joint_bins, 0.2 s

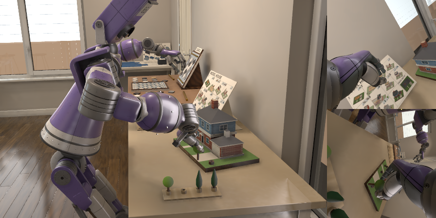R joints 127 93 -126 120 131 -43 -129, 378 -257 132, 59 25 -77, -41 91 -1, 20, tips 15 21 124, 15 68 126, 6 45 62, -10 42 56. L joints 131 110 -94 117 106 -44 -17, 421 412 318, 40 -14 -91, -85 31 -42, 12, tips 14 -33 124, 23 -61 125, 6 -61 125, -10 -40 66. Torso joints 463. Base. Camera 150 -1354 592, 10 96 -27, 99 -11 -2

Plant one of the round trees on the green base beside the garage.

94 76 160 97 154 113 99 15 128 128 128 128 128 128 128 128 128 128 128 128 127 128 127 128 128 129 128 33 128 128 128 128 128 128 128 128 128 128 128 128 129 128 128 128
